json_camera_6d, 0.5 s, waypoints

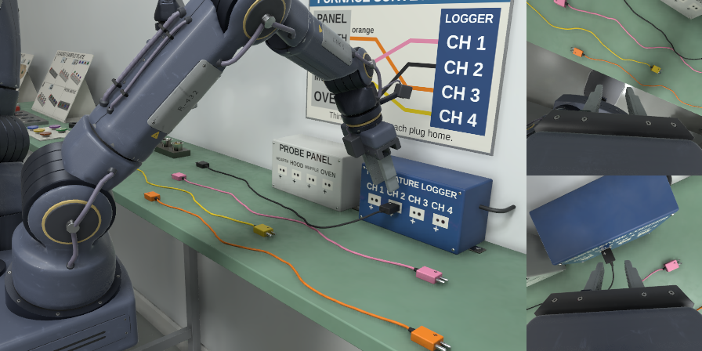R 226 10 964, 38 84 40, 36 27 -89, 38. L -162 -147 1026, 4 93 36, 86 15 -49, 42. Base. Camera 406, 0 -96 -29
{"right": {"position": [0.226, 0.010, 0.964], "rotation": [0.853, -0.481, 0.203, 0.363, 0.265, -0.893], "gripper": 0.038}, "left": {"position": [-0.162, -0.147, 1.026], "rotation": [0.515, -0.327, 0.792, 0.856, 0.151, -0.495], "gripper": 0.042}, "base": [0.000, 0.000, 0.000]}

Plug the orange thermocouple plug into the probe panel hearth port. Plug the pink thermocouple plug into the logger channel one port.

{"right": {"position": [0.234, 0.035, 0.906], "rotation": [0.888, -0.327, -0.323, -0.238, 0.275, -0.932], "gripper": 0.042}, "left": {"position": [-0.195, -0.089, 1.092], "rotation": [-0.018, -0.507, 0.862, 1.000, -0.001, 0.020], "gripper": 0.042}, "base": [0.000, 0.000, 0.000]}
